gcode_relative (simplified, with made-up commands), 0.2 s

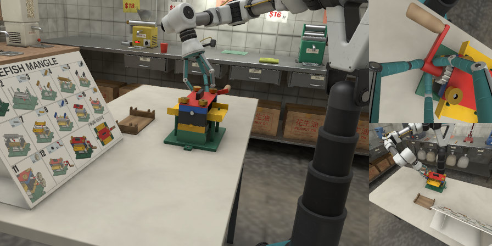R 355 -295 118, -25 36 -90, 62 77 13, 19, tips 0 -19 197, 15 2 197, -13 3 197. Base. Camera 823 756 413, -33 -88 -34, -94 33 6

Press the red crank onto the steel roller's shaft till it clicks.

G91 G1 X-4.1 Y-5.0 Z0.9 A0.0 B0.0 C0.0 S47.8
